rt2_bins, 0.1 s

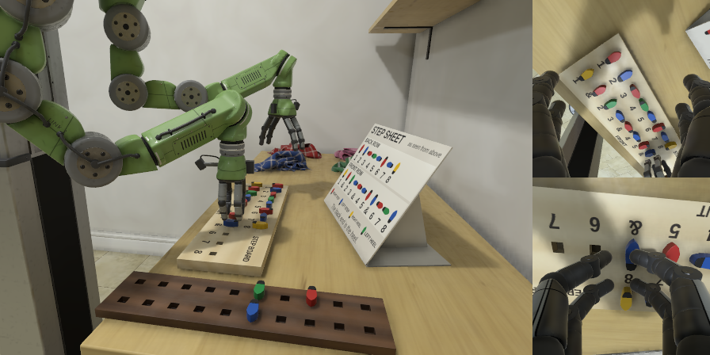R 384 -19 69, 0 0 -100, 6 100 0, 18, tips 19 -17 147, 18 17 147, -18 17 147, -18 -17 147. L 520 312 188, 0 0 -100, 73 -68 0, 126, tips 18 74 147, 18 -74 147, -18 -74 147, -18 74 147. Base. Camera 457 -802 379, 1 96 -27, 100 -1 1

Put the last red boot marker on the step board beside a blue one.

0 137 114 130 127 128 149 219 128 128 128 128 128 128 128 128 128 128 128 128 128 128 128 128 128 128 0 128 128 128 128 128 128 128 128 128 128 128 128 128 128 128
